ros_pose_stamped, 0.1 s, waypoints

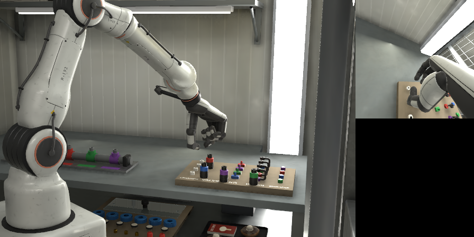R 692 45 68, 0 0 -100, 100 0 0, 12, tips 24 43 154, 25 91 156, 9 62 105, -14 57 94, -30 56 85. Base. Camera -445 -993 472, 69 70 -19, 71 -70 1
pose: {position: {x: 0.6923, y: 0.0454, z: 0.0681}, orientation: {x: -0.707, y: -0.707, z: 0.001, w: 0.001}}
gripper: {position: 0.0119}
thumb: {thumb_x: 0.0244, thumb_y: 0.0430, thumb_z: 0.1543}
index: {index_x: 0.0249, index_y: 0.0905, index_z: 0.1561}
middle: {middle_x: 0.0089, middle_y: 0.0619, middle_z: 0.1054}
ring: {ring_x: -0.0145, ring_y: 0.0571, ring_z: 0.0940}
little: {little_x: -0.0301, little_y: 0.0558, little_z: 0.0848}
base: {forward: 0.0000, left: 0.0000, turn_left: 0.000}

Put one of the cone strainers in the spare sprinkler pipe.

pose: {position: {x: 0.6919, y: 0.0458, z: 0.0630}, orientation: {x: -0.707, y: -0.707, z: 0.000, w: 0.000}}
gripper: {position: 0.0122}
thumb: {thumb_x: 0.0245, thumb_y: 0.0429, thumb_z: 0.1543}
index: {index_x: 0.0248, index_y: 0.0907, index_z: 0.1562}
middle: {middle_x: 0.0088, middle_y: 0.0620, middle_z: 0.1062}
ring: {ring_x: -0.0146, ring_y: 0.0571, ring_z: 0.0939}
little: {little_x: -0.0296, little_y: 0.0558, little_z: 0.0851}
base: {forward: -0.0002, left: 0.0000, turn_left: 0.000}
